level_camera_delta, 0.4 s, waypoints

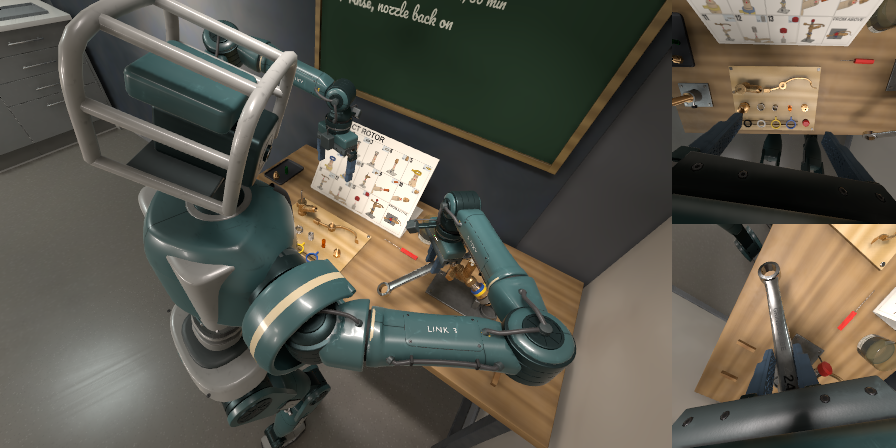R 293 646 475, 1 100 0, -16 0 99, 26. L 33 549 734, -1 100 0, 65 1 -76, 110. Base. Camera 850, 5 73 68, 100 -7 0

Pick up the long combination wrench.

R559520417500552501474 L500500500 B500500500
